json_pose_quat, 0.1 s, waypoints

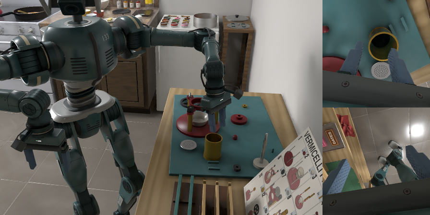R 404 -312 1014, 0 -1 -100, -72 -69 1, 96. L 550 248 992, 17 2 -99, 6 -100 -1, 44. Base. Camera 1151 -480 1608, -68 53 -50, 62 78 -1
{"right": {"position": [0.404, -0.312, 1.014], "rotation": [0.006, 0.920, -0.392, 0.004], "gripper": 0.096}, "left": {"position": [0.550, 0.248, 0.992], "rotation": [0.006, -0.996, -0.032, -0.086], "gripper": 0.044}, "base": [0.000, 0.000, 0.000]}

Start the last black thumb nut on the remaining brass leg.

{"right": {"position": [0.404, -0.312, 1.013], "rotation": [0.003, 0.919, -0.395, 0.001]}, "left": {"position": [0.619, 0.242, 0.971], "rotation": [0.025, -0.976, -0.177, -0.126]}}
